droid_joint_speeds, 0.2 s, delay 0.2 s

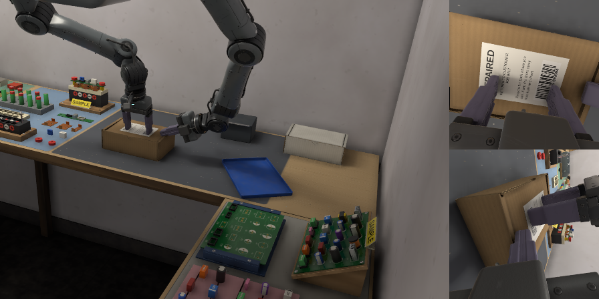R joints 39 27 -101 51 -7 47 -60, 405 -74 84, -1 91 -41, 0 41 91, 0. L joints 37 14 -81 74 -53 -52 126, 391 20 85, 18 0 -98, 0 -100 0, 71. Torso joints 773. Base. Camera -976 -685 736, 87 25 -42, 31 -95 9

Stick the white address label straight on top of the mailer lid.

[-0.01, -0.01, 0.00, -0.02, 0.00, 0.01, 0.00, 1.00, 0.14, -0.14, 0.07, -0.35, -0.03, 0.17, -0.15, 0.66, 0.003, 0.000, 0.000, 0.00]
